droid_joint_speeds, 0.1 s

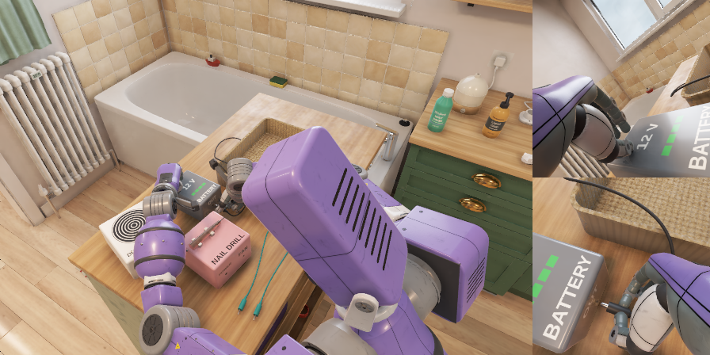R joints 106 28 -68 88 55 -94 141, 632 -78 32, 26 54 -80, 21 -84 -50, 1, tips 18 35 106, 19 56 108, 6 45 63, -10 43 56. L joints 100 15 -51 63 57 -35 -4, 763 -25 105, 44 -34 -83, -66 51 -55, 10, tips 15 -36 124, 21 -60 125, 4 -60 125, -12 -61 122. Torso joints 313. Base. Camera 5 316 886, 52 -49 -70, -69 -72 -2

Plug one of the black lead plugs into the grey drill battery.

[0.00, 0.00, 0.00, 0.00, 0.00, 0.00, 0.00, 1.00, 0.000, 0.000, 0.000, 0.000, 0.000, 0.000, 0.000, 0.000, 0.000, 0.000, 0.000, 0.000, 0.00, 0.00, 0.00, 0.00, 0.00, 0.00, 0.00, 0.78, 0.000, 0.000, 0.000, 0.000, 0.000, 0.000, 0.000, 0.000, 0.000, 0.000, 0.000, 0.000, 0.000, 0.000, 0.000, 0.00]
